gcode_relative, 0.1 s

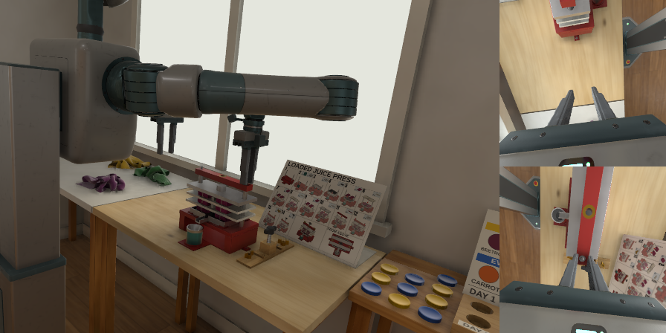R 464 -251 240, 0 0 -100, 100 -2 0, 23. L 465 180 252, 0 0 -100, -100 1 0, 44. Base. Camera -417 -927 542, 78 59 -22, 62 -77 11

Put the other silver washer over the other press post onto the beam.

T1 G91 G1 X0.4 Y-0.1 Z8.1
